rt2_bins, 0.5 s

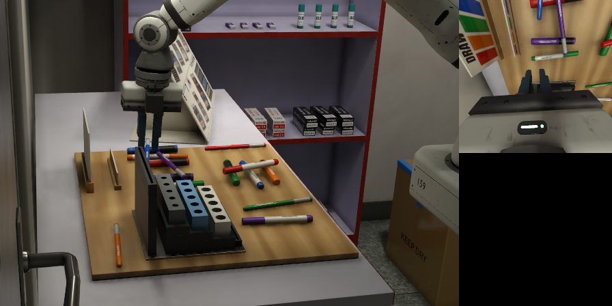R 643 -278 116, 6 0 -100, -100 2 -6, 16. Base. Camera 865 1089 630, -26 -90 -36, -97 26 4

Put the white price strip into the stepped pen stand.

0 163 62 107 128 124 128 219 128 128 128
